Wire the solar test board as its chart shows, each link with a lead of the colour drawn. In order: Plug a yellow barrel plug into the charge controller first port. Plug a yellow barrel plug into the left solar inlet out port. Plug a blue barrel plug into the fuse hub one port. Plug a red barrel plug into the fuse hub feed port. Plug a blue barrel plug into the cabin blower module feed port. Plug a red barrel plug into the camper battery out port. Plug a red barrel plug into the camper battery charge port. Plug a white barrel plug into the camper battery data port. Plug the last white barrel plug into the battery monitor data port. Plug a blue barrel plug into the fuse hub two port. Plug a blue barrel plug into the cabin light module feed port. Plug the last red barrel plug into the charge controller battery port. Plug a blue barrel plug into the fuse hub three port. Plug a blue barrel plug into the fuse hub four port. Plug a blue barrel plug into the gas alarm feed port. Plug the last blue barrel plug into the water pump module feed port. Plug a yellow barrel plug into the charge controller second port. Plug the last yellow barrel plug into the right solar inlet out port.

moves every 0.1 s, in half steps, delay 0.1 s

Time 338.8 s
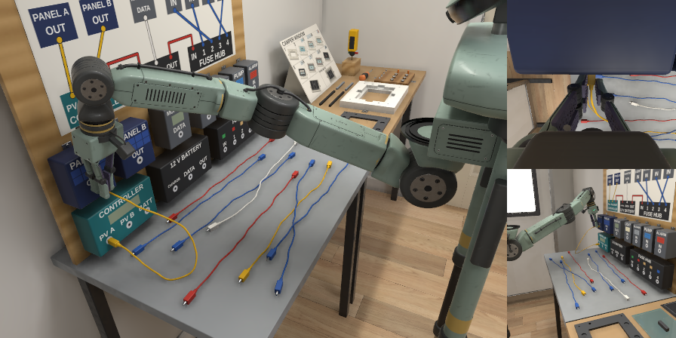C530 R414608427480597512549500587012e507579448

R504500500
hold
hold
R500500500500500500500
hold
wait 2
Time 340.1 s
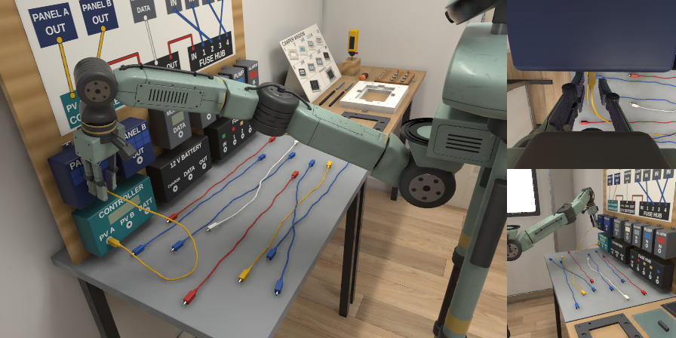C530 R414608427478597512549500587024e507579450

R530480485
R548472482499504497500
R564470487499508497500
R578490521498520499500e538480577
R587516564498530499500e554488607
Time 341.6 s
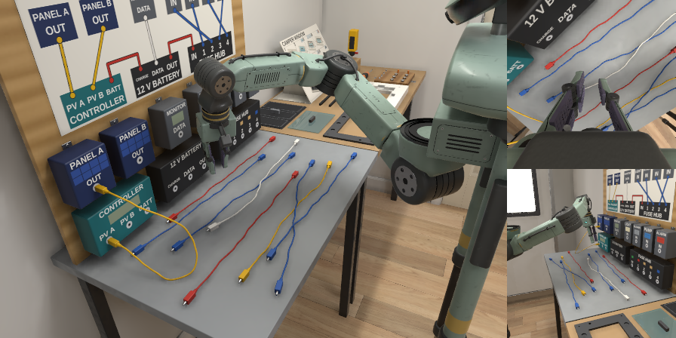C530 R474621471491597522594501533024e553578506

R593542598499540497500e604524541
R593542598498540499500e604526532
R589540596498538499500e603522522
R588538598499540497500e601518514
R570536605501542498500
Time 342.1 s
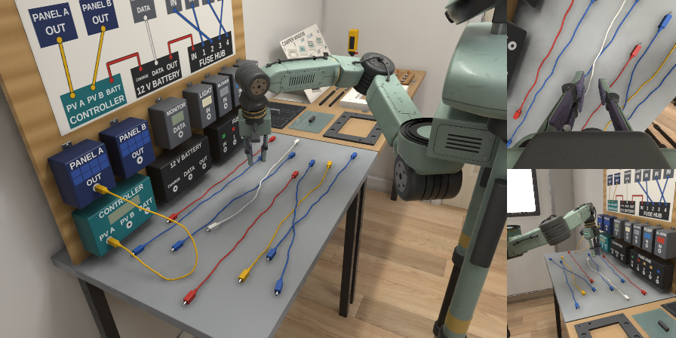C530 R498632497500597522600501497024e582584516

R545532616500544500500
R499522621498544499500
R458510617498542499500e447506503
R438514603501538498500e426502500
R441522586503532499500e428510499
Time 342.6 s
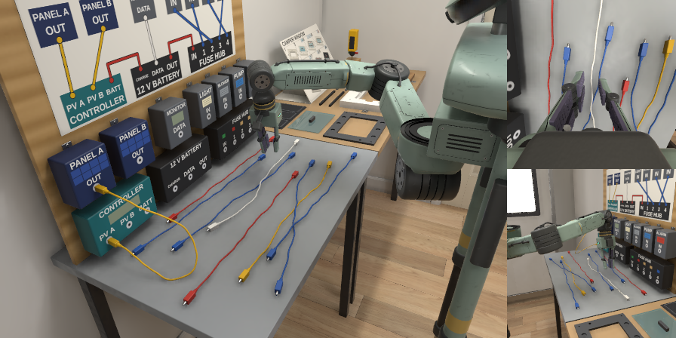C530 R505639528509598518591499458024e589589518

R462532552503518502500
R484534518503506502500
R495524501
R497510498502500501500
hold
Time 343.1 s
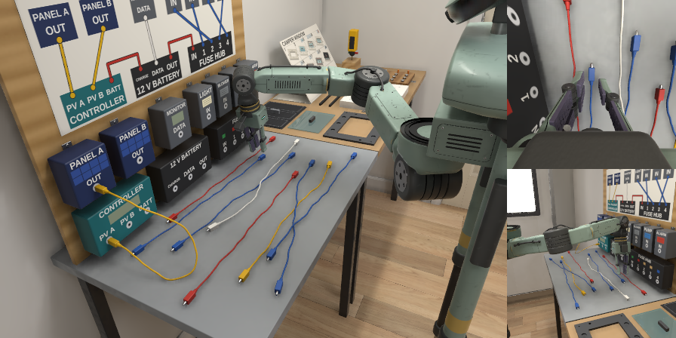C530 R497646540513598517583499444024e579593518

hold
R500512500
R500526500500502500500
R500532500500504500500
R498530499
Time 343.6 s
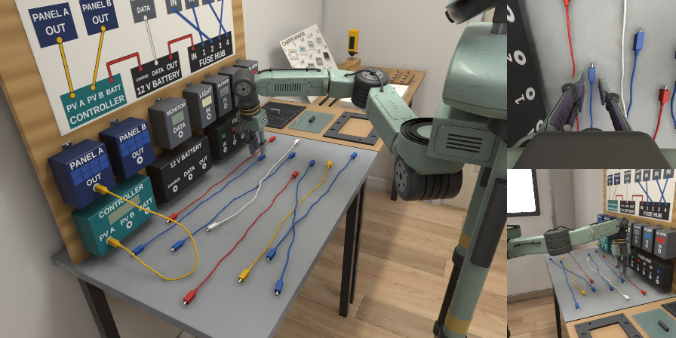C530 R497650540513598518582500443024e579595518

R500526500
R500520500
hold
R500502500
R500502500500500500476
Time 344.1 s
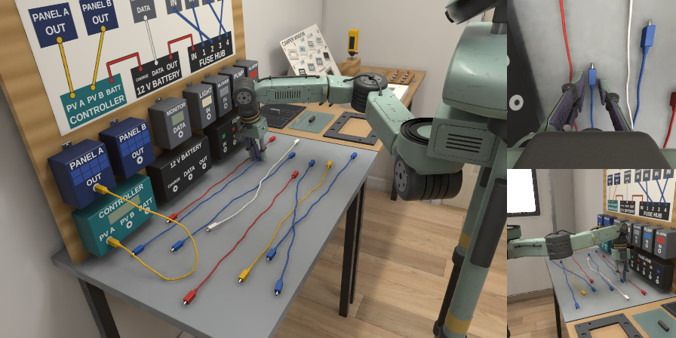C530 R497655540513598518582500442024e579598519

hold
hold
hold
hold
hold
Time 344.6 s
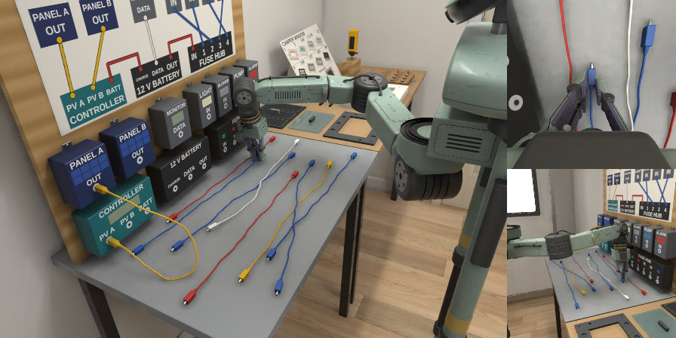C530 R497655540512598518582500442012e579598519

hold
hold
R501482498500494500500e502482497
R503462499500488500500
R504448498500474500500
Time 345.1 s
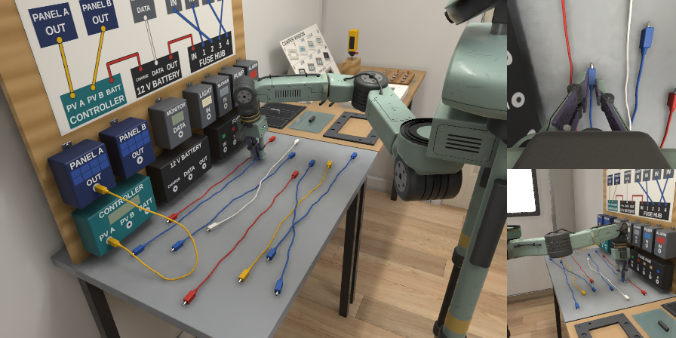C530 R497653540512598518583500445012e579597519

R502450497501460498500
R501468498501452498500
R498486499501446498500e523494500
R498494499500446500500e525498501
R497494498500446500500
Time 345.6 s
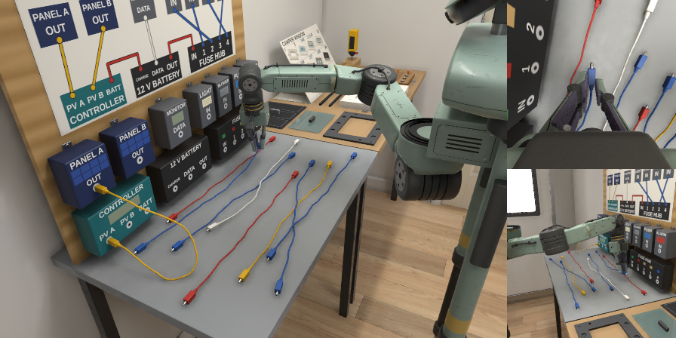C530 R497644539504597522599500484012e584593518

R497494498502446501500
R498496496502446501500e527508502
R498494496500446500500
R498494499500446500500
R497496498500444500500e522510502
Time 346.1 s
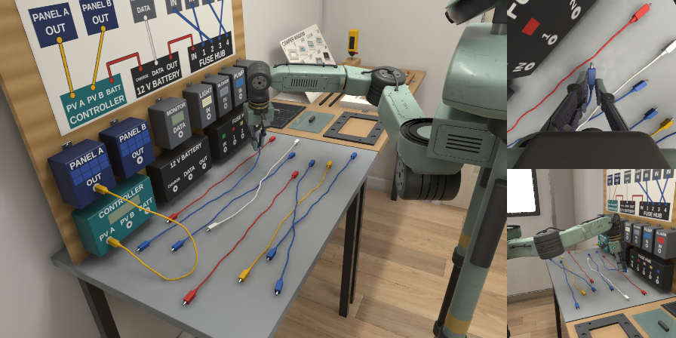C530 R496642538492597522594500533012e590594519

R496496500502444501500
R489498507502446501500
R479502515500446500500e496514502
R471508525500452500500
R465512530502460501500
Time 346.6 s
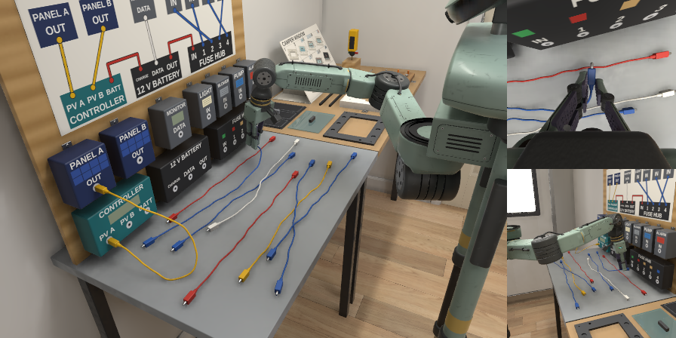C530 R493642540482597516565500576012e593598519

R470510526502472501500
R481508519502482501500
R492504509502492501500
R498500503
hold
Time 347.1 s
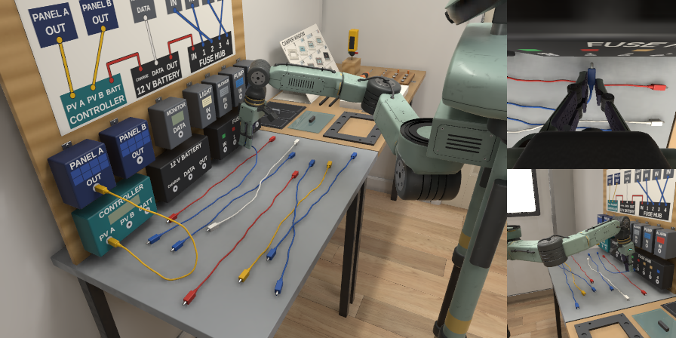C530 R487644545478597513550500587012e588602520

hold
R493500500
R487500502
R484500504
R484500507
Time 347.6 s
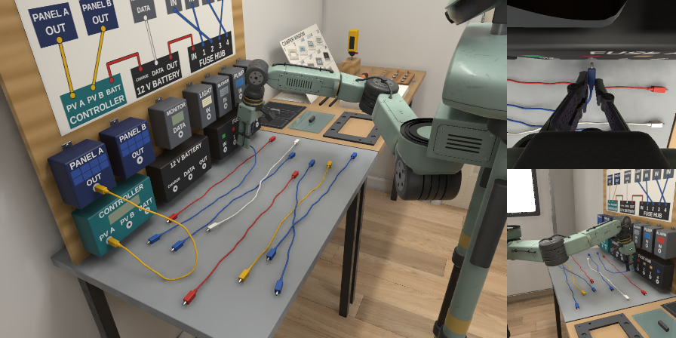C530 R486644546478597513550500587012e586602520

R486500508
R486500508
R483502509
R483502509
R486502508
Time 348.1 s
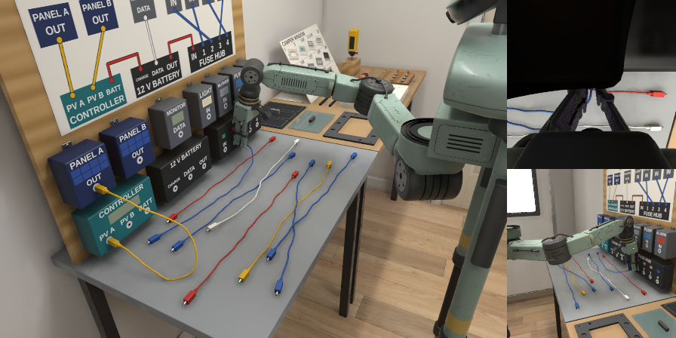C530 R483644547479597512550500587012e582602520

R492502505
R497502501e509498501
R504502498e513494501
hold
hold
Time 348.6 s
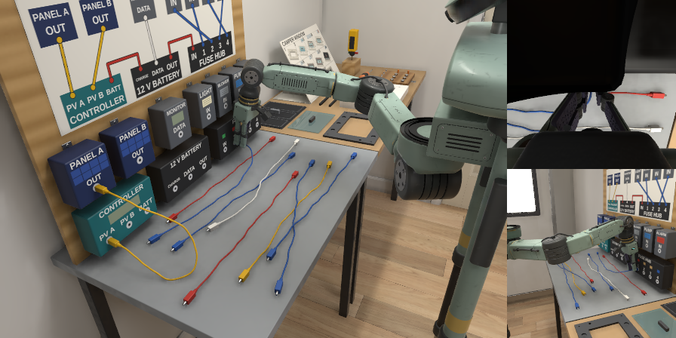C530 R483644547478597513550500587012e583601520

hold
R501500498498498499512
hold
R502500497500500500500
hold
hold
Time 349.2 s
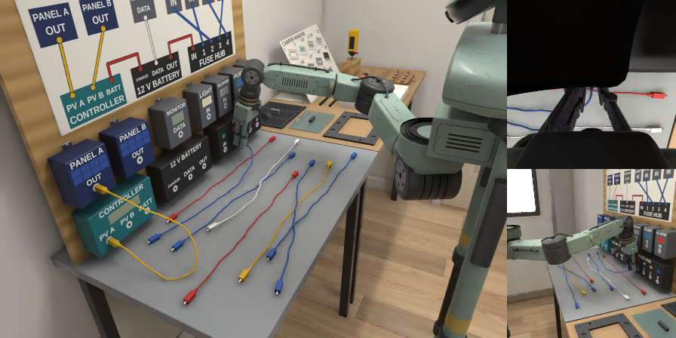C530 R483644547478597512549500587023e583601520

hold
R509494496
R523484488500502500500
R538472479500504500500
R553464471500506500500
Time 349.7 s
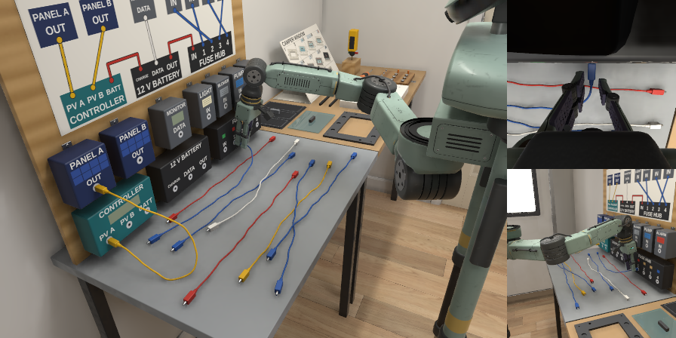C530 R485643546478597513550500587024e586600520

R570464461498518499500e568472492
R592468448498536499500e585468486
R608472441498550499500e594468480
R615476436497556498500e595470473
R618478436497560498500e592468467
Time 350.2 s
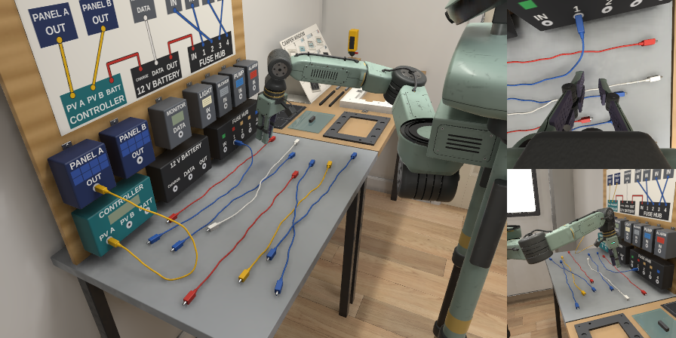C530 R506634534482597518570500572024e606594517

R622478433497562498500e592466460
R616480435497560498500e585468456
R610484433495562497500e577470453
R579502435495560497500e546468462
R535528435497562498500e506464483
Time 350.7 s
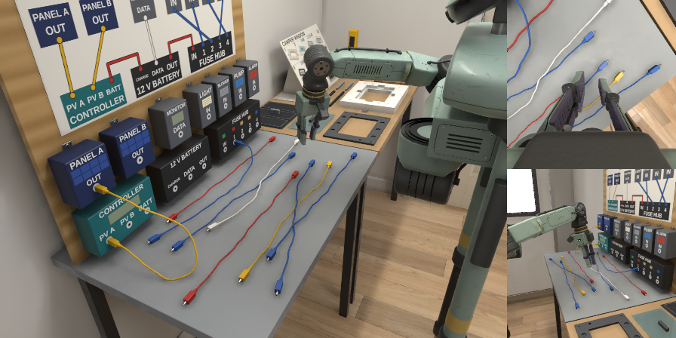C530 R537628516493597524597501524024e630586506

R482548445497562498500e453460509
R437554465496562500500e399482540
R415548491497556501500e382510553
R412540515497548501500
R435536522499536502500
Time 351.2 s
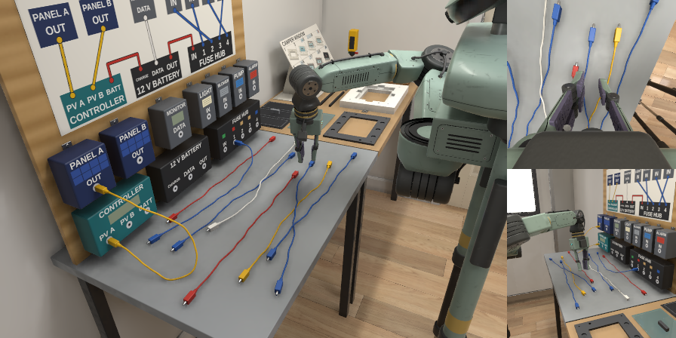C530 R533638505506597521596500473024e615580510

R468534514499518502500
R493528503499506502500
hold
R502502501502500501500
hold
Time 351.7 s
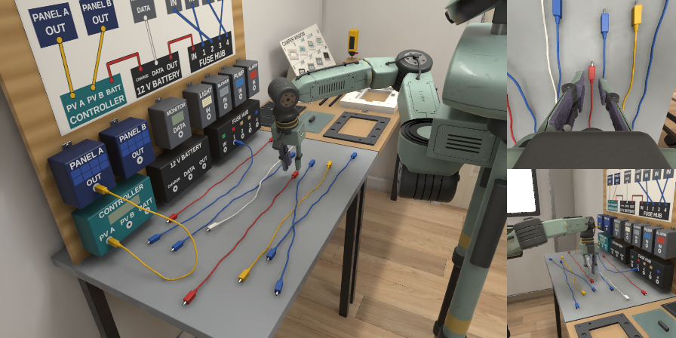C530 R522647508511598518588499452024e605583514

hold
R499514502
R499526502500502500500
R501532503
R502530501
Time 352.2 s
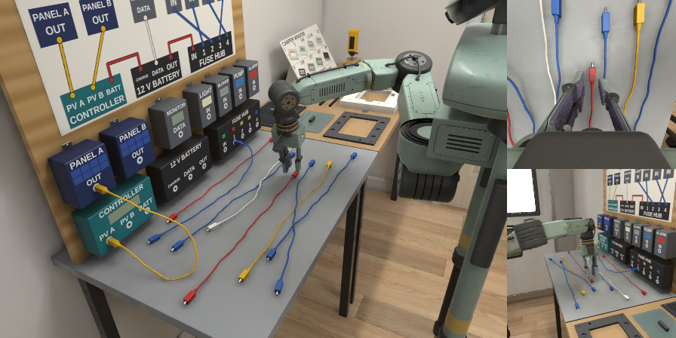C530 R523650508511598519588500452024e605584514

R500524500
R500520500e499502502
hold
hold
R500502500
